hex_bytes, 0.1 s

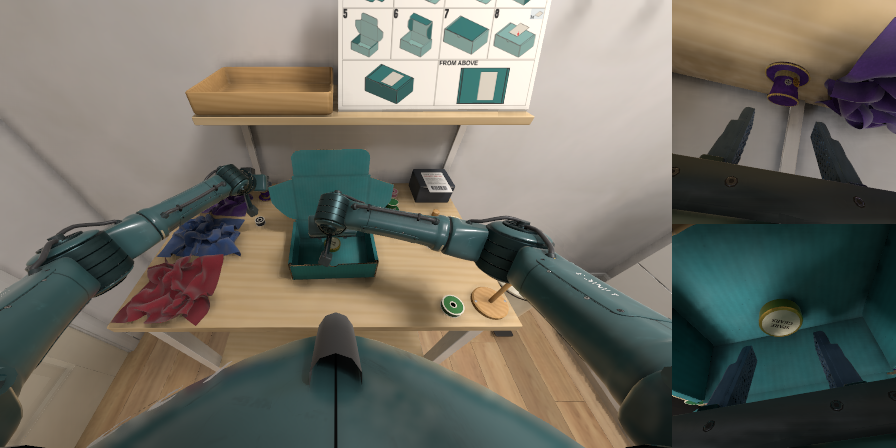R -10 474 418, -2 87 49, -100 1 -5, 61. L -261 454 623, -3 64 77, -100 0 -3, 60. Base. Head 0 46. Camera 528, 0 72 70, 100 0 0

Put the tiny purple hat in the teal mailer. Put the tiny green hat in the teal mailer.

7B87D070C80080080072C800800800800800800740800800800800800
